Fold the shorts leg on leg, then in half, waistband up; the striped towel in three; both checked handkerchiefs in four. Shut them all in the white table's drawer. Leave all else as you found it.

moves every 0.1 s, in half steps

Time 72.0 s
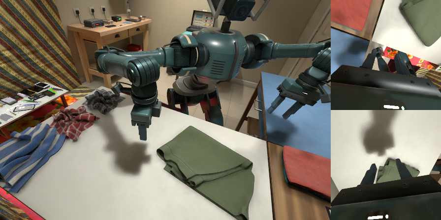C538 R497595341501600508513492599055e455559396 L617589365483598504404482524050e683538412

R556514471500468500500
R557516470498468501504e529484454
R559516469497468499500e531480454
R557516470497468499503
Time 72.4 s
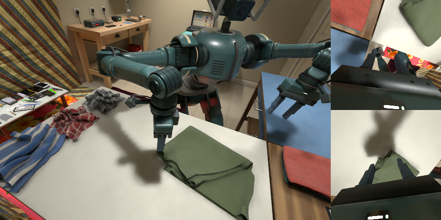C538 R509598335499600508490492599062e461556386 L617589365483598504404482524050e683538412

R556518471499468498500
R556520471500468500500
R556522471498466501500
R554524471497466499503
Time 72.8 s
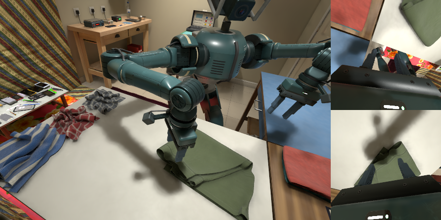C538 R519601329497600507470492595065e469555377 L617589365483598504404482524050e683538412

R552528472497466499500
R552530472499468498500
R550532473499468498500
R544532474497470499500
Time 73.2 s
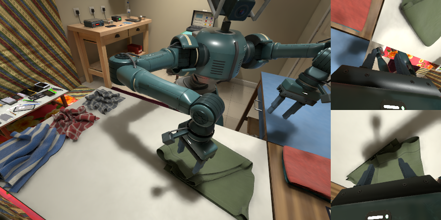C538 R531608322497600506445493583068e477555369 L617589365483598504404482524050e683538412

R535528480497474499500
R529524486499480498503
R520516489500486500500
R513510494498492501500
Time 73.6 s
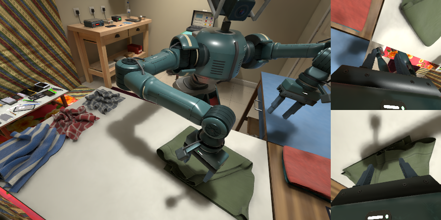C538 R537613319496600504433494574071e482556365 L617589365483598504404482524050e683538412

hold
R502500499500498500500
hold
hold
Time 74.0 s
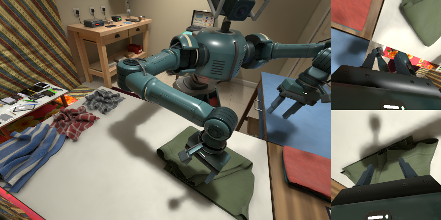C538 R538613319496600504431494573071e483556364 L617589365483598504404482524050e683538412

R500506500
R501512502500502500500
R501520502500504500500
R501526504500506500500
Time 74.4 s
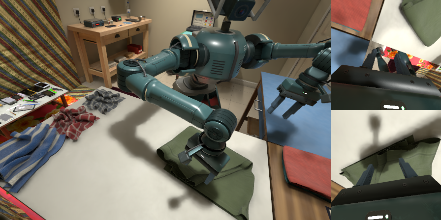C538 R538615319496600504432494573071e483557364 L617589365483598504404482524050e683538412

R501532504
R502532506500504500500e500504500
R503530503499506498500
R503528503
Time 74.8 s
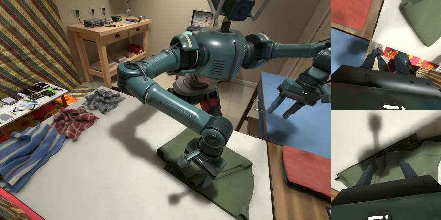C538 R539622320496600504435495576071e483559364 L617589365483598504404482524050e683538412

R501524502500504500500
R501516502500502500497
R499508503500502500500
R497502505500502500497
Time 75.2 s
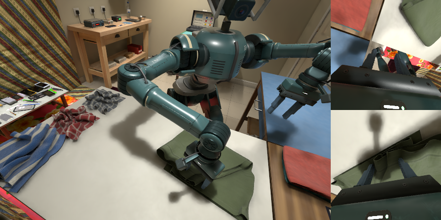C538 R539625320497600504437495577068e483560364 L617589365483598504404482524050e683538412

R497500505500500500497
R497500503500500500497
R497500503501500502497
R496500506503500501497
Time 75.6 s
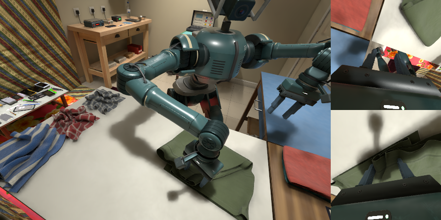C538 R538625321496600504437494578062e482560365 L617589365483598504404482524050e683538412

R497500505503500501497
R497500503503500501497
R497500503501500502497
R496500506501500502497
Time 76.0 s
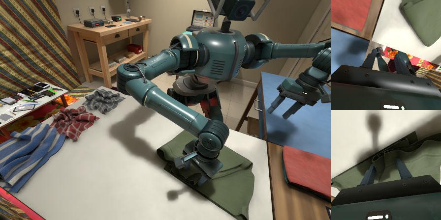C538 R537625322495600506437492577056e482560365 L617589365483598504404482524050e683538412

R496500506503500501497
R497500503503500501497
R497502503503500503497
R496502506503500503497
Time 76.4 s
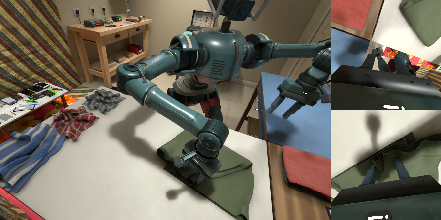C538 R537625323494600507437490577050e482560365 L617589365483598504404482524050e683538412

R496500506506500504497
R496500506506500504497
R497500503503500503497
R498500501503500501497
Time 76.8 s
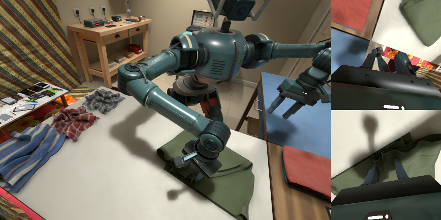C538 R536625324491599511437486577044e483560364 L617589365483598504404482524050e683538412

R498500501500500500497
R500500500500500500497
R500500500500500500497
R500500500500500500497
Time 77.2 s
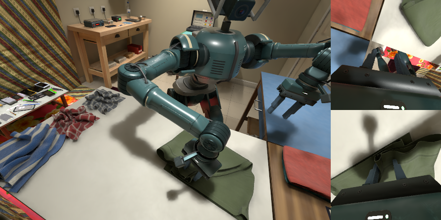C538 R536625324491599511437486577038e483560364 L617589365483598504404482524050e683538412

R500500500500500500497
R500500500500500500497
R500500500500500500497
R500502500500500500497
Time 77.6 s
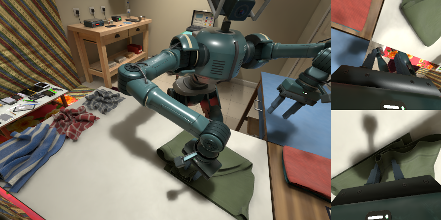C538 R536625324491599511437486577032e483560364 L617589365483598504404482524050e683538412

R500502500500500500497
R500500500500500500497
R500500500500500500497
R500500500500500500497
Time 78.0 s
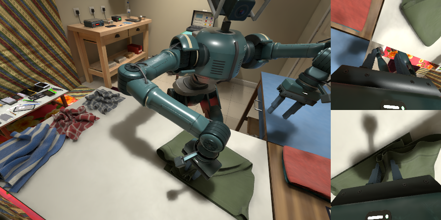C538 R536625324491599511437486577026e483560364 L617589365483598504404482524050e683538412

R500500500500500500497
hold
R500500500500500500497
hold
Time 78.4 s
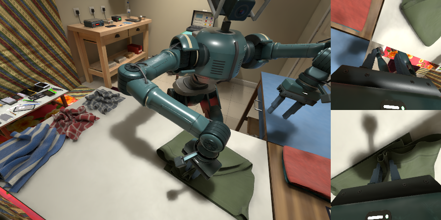C538 R536625324491599511437486577021e483560364 L617589365483598504404482524050e683538412

R500500500500500500497
hold
R500500500500500500497
hold
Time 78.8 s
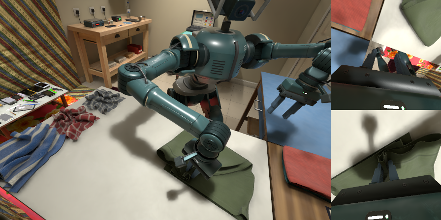C538 R536625324491599511437486577016e483560364 L617589365483598504404482524050e683538412

R500502500500500500497
hold
R500500500500500500497
hold
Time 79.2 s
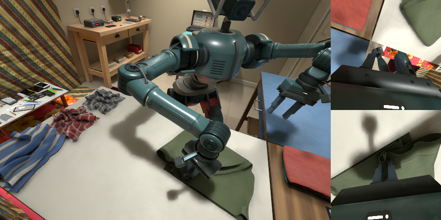C538 R536625324491599511437486577012e483560364 L617589365483598504404482524050e683538412

R500500500500500500497
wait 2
R500498500
R500494500
R499486498503498501500
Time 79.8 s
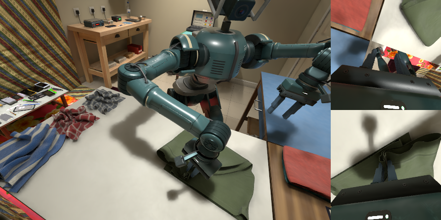C538 R536625324491599511437485577011e483560364 L617589365483598504404482524050e683538412

R502478499503496503500
R504474499504494505500
R504476499506494504500
R505482496506492506500
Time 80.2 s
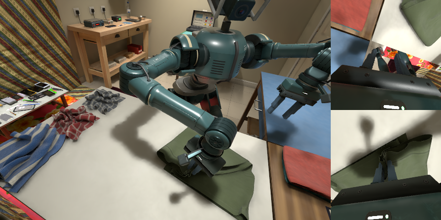C538 R536621324488598513436482574011e485558363 L617589365483598504404482524050e683538412

R505490496507490508500
R509496495510488509500
R509500490510488509500
R514502487510488511500
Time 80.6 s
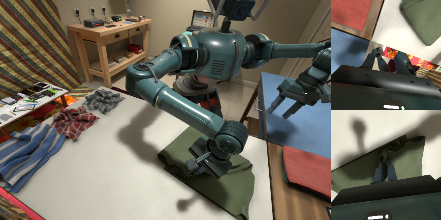C538 R538619322481596519431473567010e491558359 L617589365483598504404482524050e683538412

R516502484508486512500
R519502481508486510500
R519502476508488510500
R520502478508490510500
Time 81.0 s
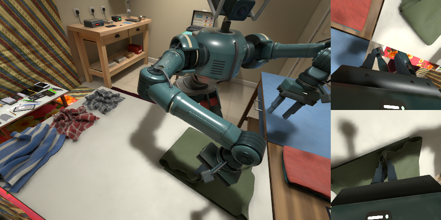C538 R541619319471593523428463559010e502558355 L617589365483598504404482524050e683538412

R519502481507490508500
R513502487504492505500
R508502491
R503500495501498502500
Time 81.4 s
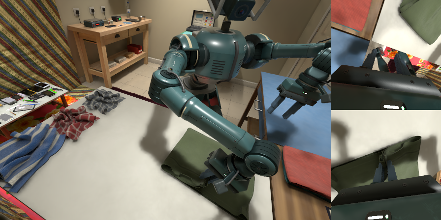C538 R544619316466591524427458554010e509559353 L617589365483598504404482524050e683538412

R501500497
hold
hold
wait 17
R500502500
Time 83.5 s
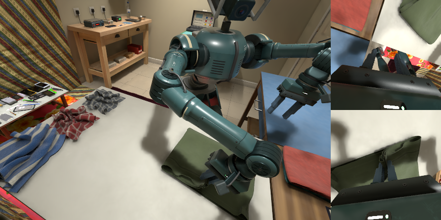C538 R544619315465591524427458553010e510559353 L617589365483598504404482524050e683538412

R500504500503500501500
R502508499
R504510501503500503500
R504510501502500506500
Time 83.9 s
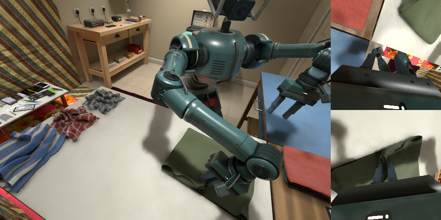C538 R545621315465590526427456553010e511559353 L617589365483598504404482524050e683538412

R506508498504500505503
R504504499503500503500
R504500499501500502510
R502498499
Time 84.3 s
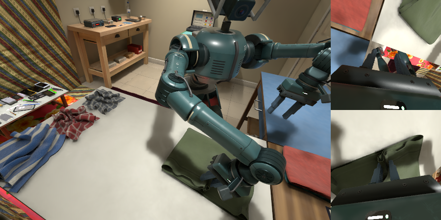C538 R546622315462588528428453552022e514560352 L617589365483598504404482524050e683538412

R502496499500500500512
R502494499
R504492499500500500509
R505488496499496498500
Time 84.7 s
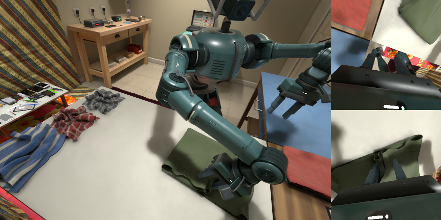C538 R546621315462588528429453552038e515560352 L617589365483598504404482524050e683538412

R509482495497494497505
R513474494497494497500e503472503
R515468493497494497504e513462500
R516462492496492495500
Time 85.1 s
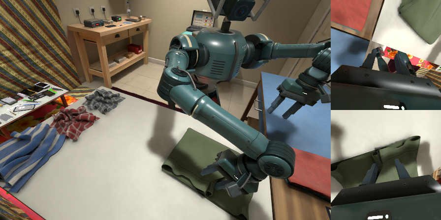C538 R548616314463590524425456549049e516555352 L617589365483598504404482524050e683538412

R517462494496490493500
R513462496494482489500
R511462494491472486500
R509460495490466482500
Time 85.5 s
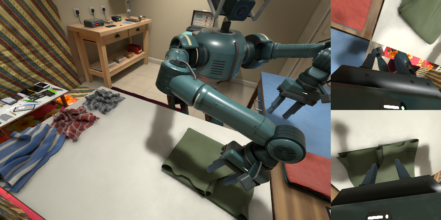C538 R551609313466592517418462543049e513550353 L617589365483598504404482524050e683538412

R507460496487466481500
R507458496487466481500
R507460496488466483500
R507462496490470484500
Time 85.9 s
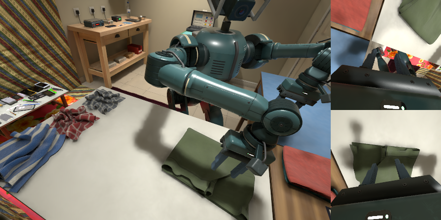C538 R553599312478597500405478521049e505546356 L617589365483598504404482524050e683538412

R505466496492474488500
R503474497495482491500
R502486499496490495500
R500494500499496496500
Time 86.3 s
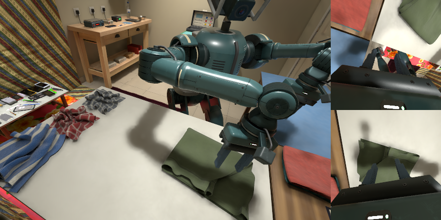C538 R554594311485599493401485508049e501544357 L617589365483598504404482524050e683538412

hold
hold
hold
hold
B499499498
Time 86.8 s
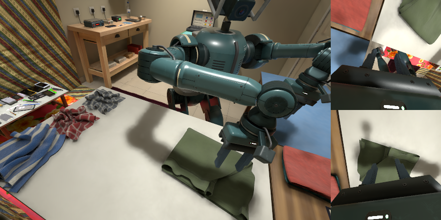C538 R554594311486599492401486508049e500544358 L617589365483598504404482524050e683538412

B499497496
B498496493
B498495491
B497494489
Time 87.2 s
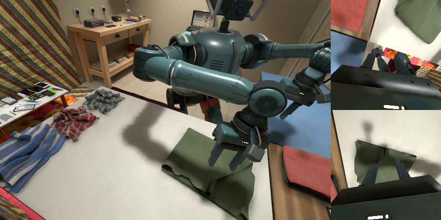C538 R549594312485599493401486510049e497544359 L613589364483598505405482526050e681538411

B497493488
B496492486
B496492484
B495491483
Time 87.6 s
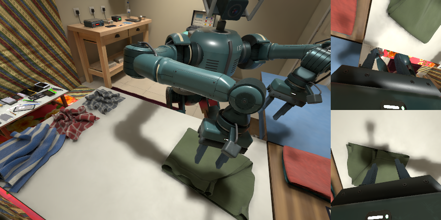C538 R539594314485599493402486514049e489544363 L605589363483598505406482530050e675538407

B495491483
B495490483
B496490482
B496490483
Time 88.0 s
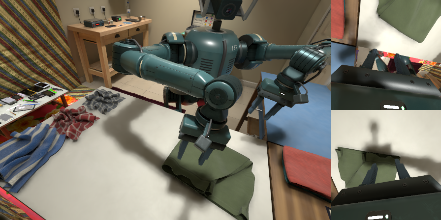C538 R527594316485599494403486519049e480544368 L596589362483598506408482534050e668538402

B495491483
R500500500 B495491484
B496492485
B497492487
